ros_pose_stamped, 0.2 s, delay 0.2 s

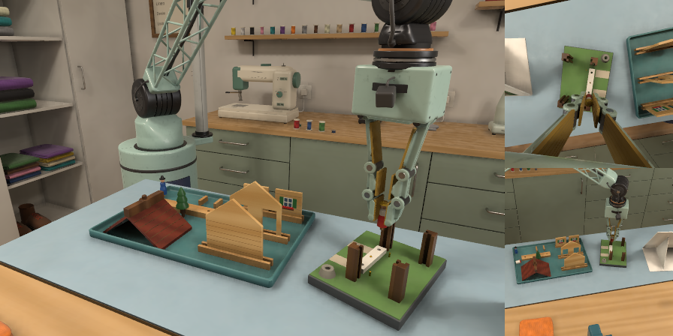R 973 8 115, 0 0 -100, -99 -15 0, 16. Base. Camera 1274 -512 382, -75 57 -32, 61 79 0
pose: {position: {x: 0.9725, y: 0.0078, z: 0.1152}, orientation: {x: -0.758, y: 0.653, z: 0.001, w: 0.000}}
gripper: {position: 0.0160}
base: {forward: 0.0000, left: 0.0000, turn_left: 0.000}

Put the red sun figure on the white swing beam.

pose: {position: {x: 0.9728, y: 0.0076, z: 0.0790}, orientation: {x: -0.758, y: 0.653, z: 0.000, w: 0.001}}
gripper: {position: 0.0096}
base: {forward: 0.0001, left: 0.0001, turn_left: 0.000}
